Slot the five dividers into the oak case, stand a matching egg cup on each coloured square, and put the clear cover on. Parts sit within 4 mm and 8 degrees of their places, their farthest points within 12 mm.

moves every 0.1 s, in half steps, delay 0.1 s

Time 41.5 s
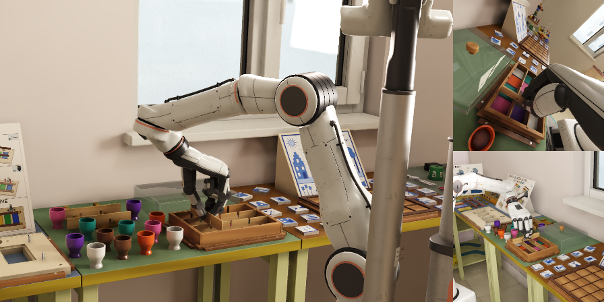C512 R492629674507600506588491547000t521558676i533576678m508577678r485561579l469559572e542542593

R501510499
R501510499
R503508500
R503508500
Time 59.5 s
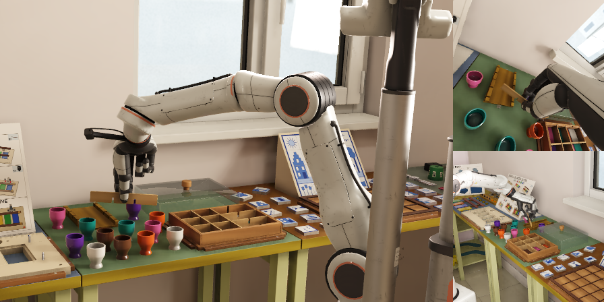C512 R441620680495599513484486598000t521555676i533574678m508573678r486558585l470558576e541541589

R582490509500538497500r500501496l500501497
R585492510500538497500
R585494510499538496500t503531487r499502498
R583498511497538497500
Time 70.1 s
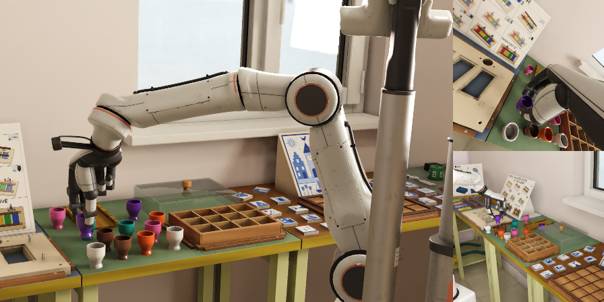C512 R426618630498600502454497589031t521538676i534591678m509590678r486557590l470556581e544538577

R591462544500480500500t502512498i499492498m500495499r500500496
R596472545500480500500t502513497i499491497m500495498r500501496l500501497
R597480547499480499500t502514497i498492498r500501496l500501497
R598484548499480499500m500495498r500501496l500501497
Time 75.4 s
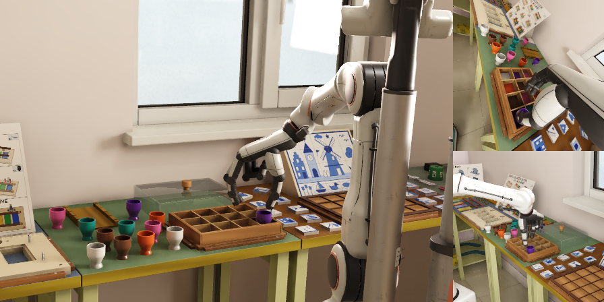C512 R520619676494600498404495526063t521524676i534608678m509608678r486558590l469556581e572533575

R396490454501496501500l501500502
R397494453501496501500r500499502l501500502
R399494454501496501500
R399496454503496503500r500500501l500499501
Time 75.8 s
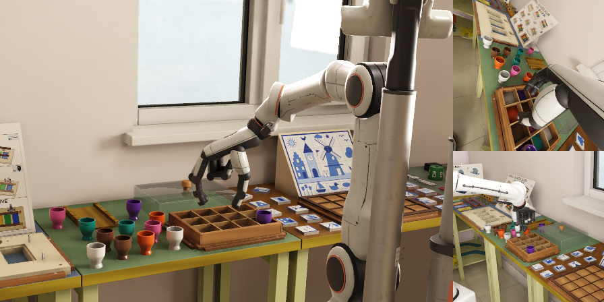C512 R498617666496600498403496523063t521524676i534609678m509608678r486557593l470556583e572533572

R400498456503496503500
R400500456501496501500
R396500454501496501500
R396502454501496504500l501500500
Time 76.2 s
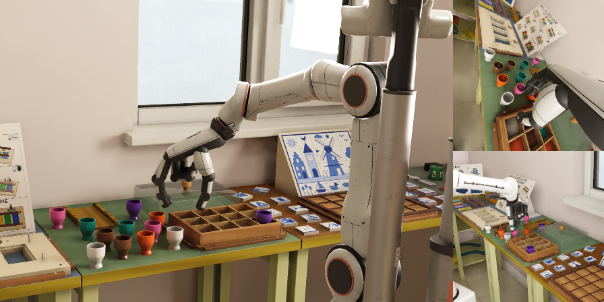C512 R476617657497600499402497520063t521524676i534609678m509608678r486557594l469555584e570533574

R402504454501496504500
R397506453500496503500
R400508456501496501500
R406514459503496503500
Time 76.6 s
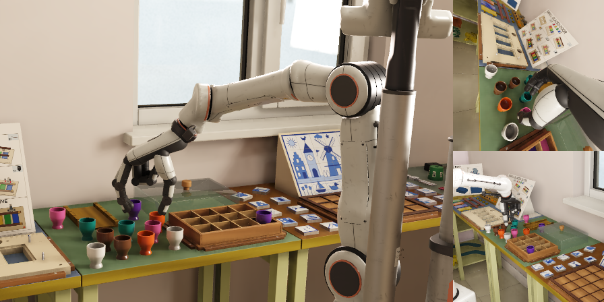C512 R453618647497600499401497517063t521524676i534609678m509609678r486557594l470555584e564534579

R422520465
R445526475500498503500
R471528486500498503500
R490518495
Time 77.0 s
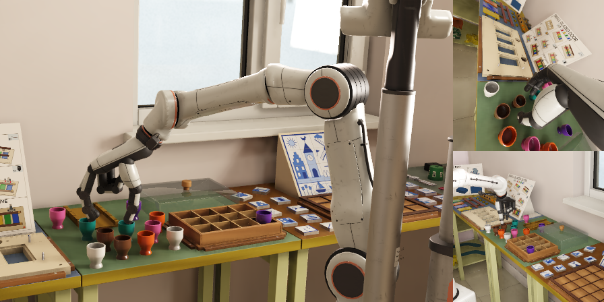C512 R436622639498600500401498515063t522524676i534609678m509609678r486557594l470555584e554536583

hold
hold
hold
hold
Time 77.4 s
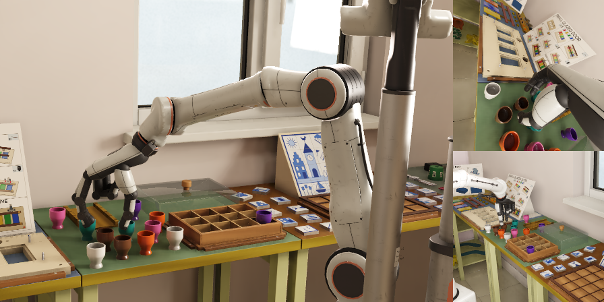C512 R434625639497600500401497514063t522524676i534609678m509609678r486557594l470555584e554536584

hold
hold
R504498502
hold
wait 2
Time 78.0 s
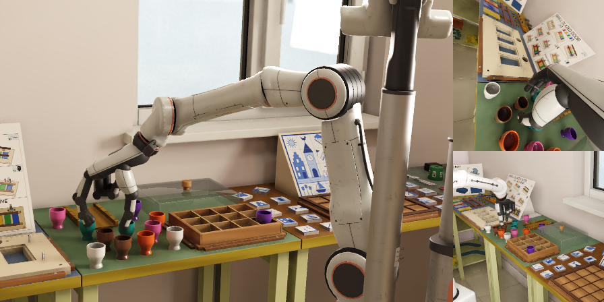C512 R435625639496600500401496514063t522524676i534609678m509609678r486557594l470555584e554536584

R501510499t500505500i500495500m500495500
R501522499
R503526500i500495500m500495500
R501520501t500504500i500495500m500495500
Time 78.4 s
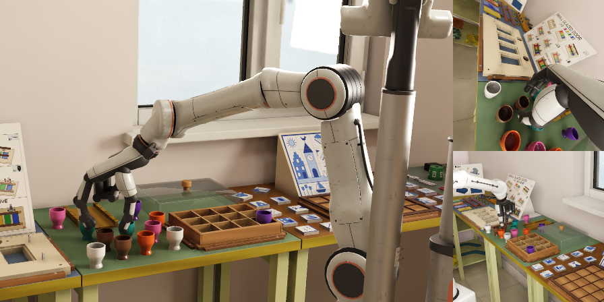C512 R435627639497600500401497514055t522528677i534605678m509605678r486557594l470555584e553537584

R503514500i500495500m500495500
R501510499t500504500i500495500m500495500
Rt500504500i500495500m500495500
Rt500504500i500495500m500495500
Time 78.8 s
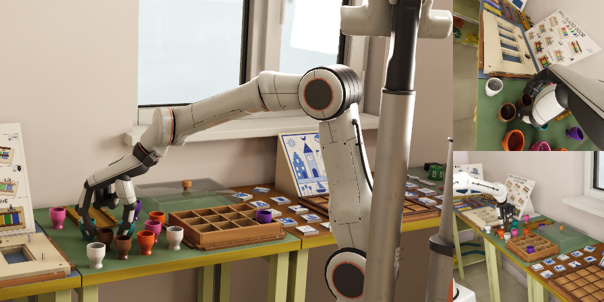C512 R435631639497600500401497514045t522532677i534599678m509599678r486557594l470555584e552537585

Rt499504500i500495500m500495500
Rt499504500i500495500m500495500
Rt500504500i500495500m500495500
R503494500t501500500i500495500m500495500
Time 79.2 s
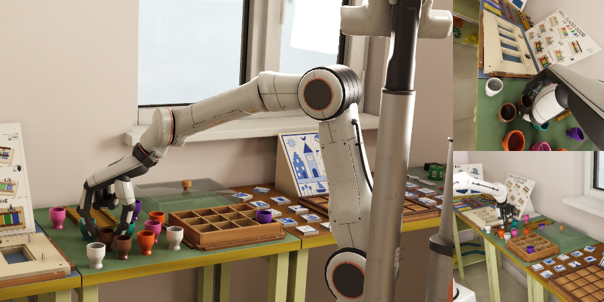C512 R435631639496600500401496514034t521537677i534592678m509592678r486557594l470555584e552537585

R506478500t500503499i499499499m500499499r500500499
R511458503t501509498i499498499m500498498r500500497l500500498
R529446511500502500500t501515497i499496499m500497498r500500496l501500496
R553446522500504500500m500495498r500500496
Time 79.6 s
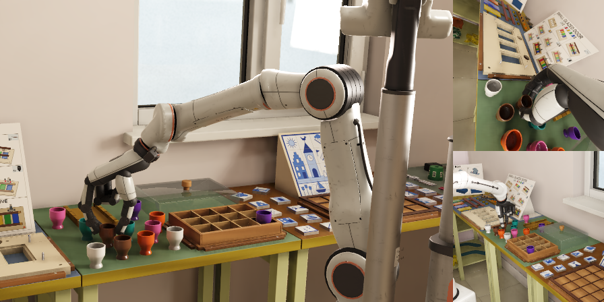C512 R436627639496600500401496514032t521537676i534591678m509591678r486557593l470555584e554536584

R575456532500504500500i499493498m500494498r500500496l501501496
R589468535499504499500i499492498r500500496l501501496
R597476538499504499500r500500496
R599484540499504499500i499493498r500501496l500501497
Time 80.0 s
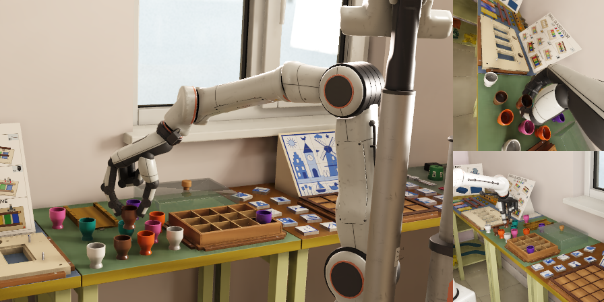C512 R450617645496600501402496517030t521539676i534591678m509590677r486557588l470556579e563534579

R599492540500504497500r499501496l500501497
R597496541500504497500
R599498540500504497500r499501497l500501497
R599500540
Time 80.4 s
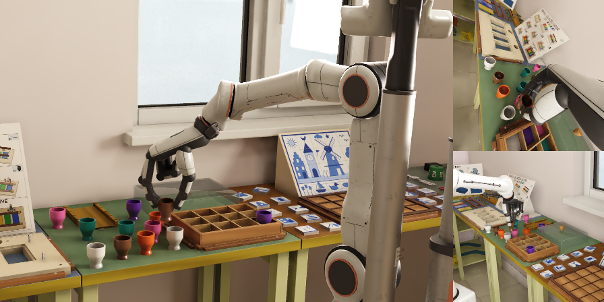C512 R471615654495600501402495520030t521539676i534591678m509590677r486557583l470558575e571533573

R600502541499504496500
R597502541499504496500r500502498l500501499
R599504540499504499500
R599506540499504499500
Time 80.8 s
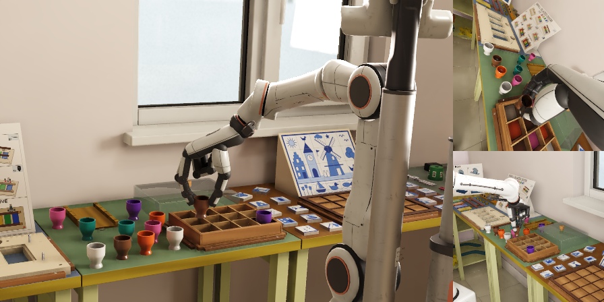C512 R492615663495600501403495523030t521539676i534591678m509590677r486559581l469559573e574533569

R595510538499504496500r500502499
R583514535499504496500
R565518527
R543520518500502497500
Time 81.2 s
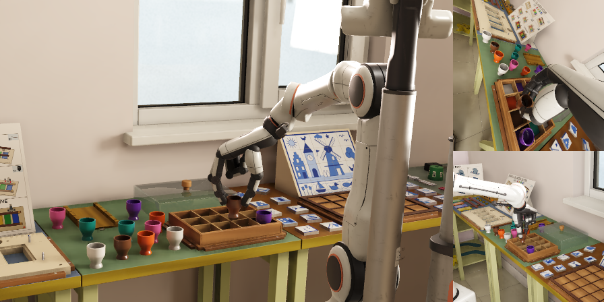C512 R511617671495600501404495526030t521539676i534591678m509590677r486561579l469559572e573533569

R521514508
hold
hold
hold
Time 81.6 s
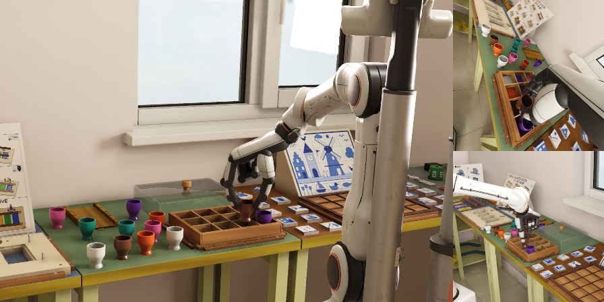C512 R517620673496600501404496527030t521539676i534591678m509590677r486561579l469559572e573533570

hold
hold
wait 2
R500510500
R500522500
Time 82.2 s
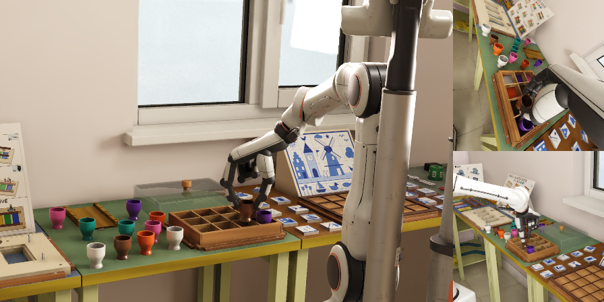C512 R517620673497600501404496527030t521539676i534591678m509590677r486561579l469559572e573533571

R500530500
R500528500
R500524500
R501516499
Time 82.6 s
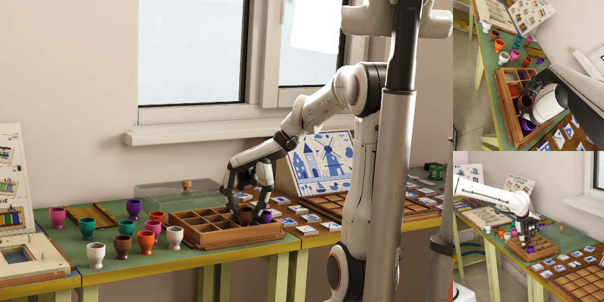C512 R517626673497600501404497527030t521539676i534591678m509590677r486561579l469559572e572533572

R501510499
R500506500
hold
hold
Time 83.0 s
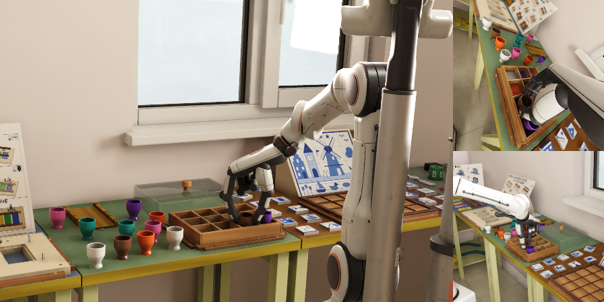C512 R517629673497600501404496527030t521539676i534591678m509590677r486561579l469559572e572533573

Rt500509498i499495499m500496499
R501502499t500503500i500498500m500499500
Rt500499500i500501500m500501500
Rt500498500i500501500
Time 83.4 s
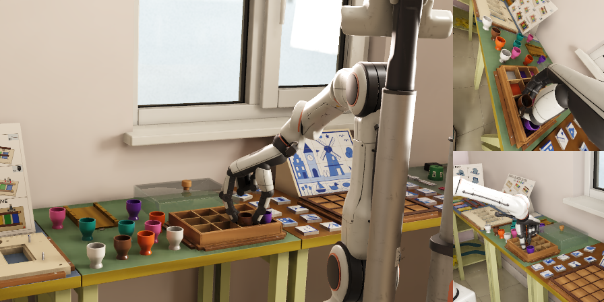C512 R517629673497600501404497527031t521539677i534591679m509591678r486561579l469559572e572533573

R500498500t501498500i500502500m500501500
R500492500t501497500i500502499m500502499
R500476500t500494500i500507499m500507499r500499502l500499502
R494460500t500489500i499512500m500512500
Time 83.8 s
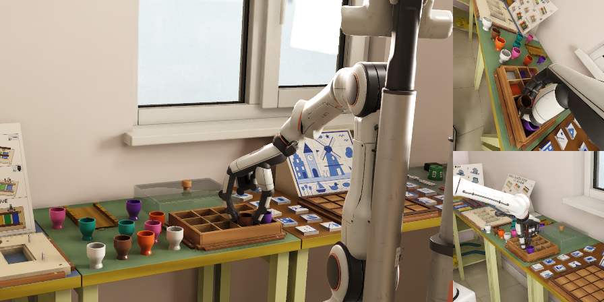C512 R517628673497600500404497527037t521536676i534594678m509593677r486561579l469559572e572533573

R473458500t500489500i499513500m500514501r500497508l501497507
R446468500t500493500r500498506l501498504
R419480503m500504500r500496506l501498507
R401488501r500498505l501499506
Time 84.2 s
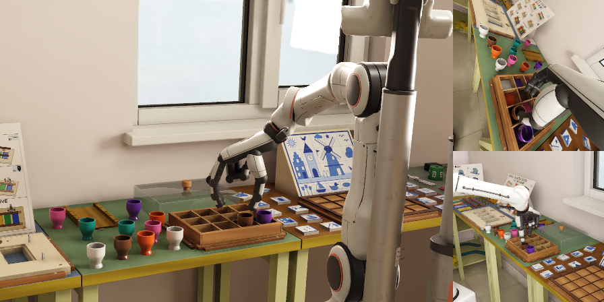C512 R509620673497600501404497527062t521525676i533608678m509608678r486558587l469556578e572533572

R390492501
R385496502r500500503
R388502502r500501502l500500501
R388504502r500501502
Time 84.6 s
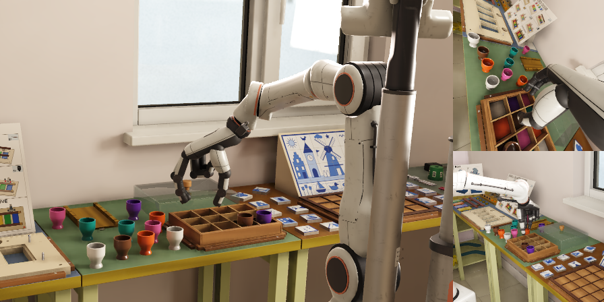C512 R485619674498600500404498527063t521524676i533608678m509608678r486556592l470555584e568534580

R397508502
R409514502
R438524500
R466528498
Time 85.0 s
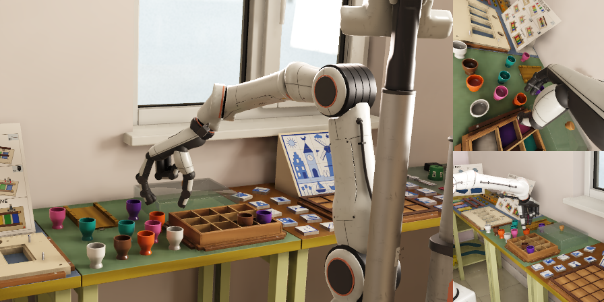C512 R464621675498600500404498527063t521524676i533608678m509608678r486557593l469555584e560536589

R486518499
hold
hold
hold
